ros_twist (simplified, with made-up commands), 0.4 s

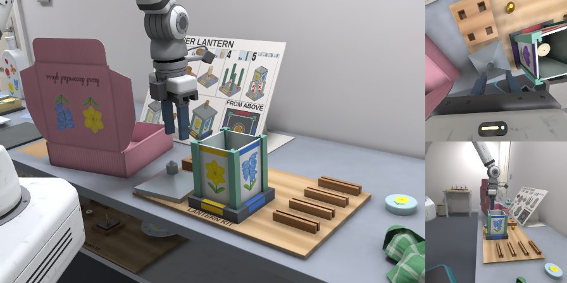R 494 -186 145, 0 0 -100, -69 -72 0, 43. Base. Camera -460 -426 488, 92 16 -35, 15 -99 -6

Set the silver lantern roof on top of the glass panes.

twist: {linear: {x: 0.014, y: 0.040, z: -0.086}, angular: {x: -0.01, y: 0.01, z: -0.08}}
gripper: {position: 0.043}
cmd_vel: {linear: {x: 0.000, y: 0.000}, angular: {z: 0.000}}
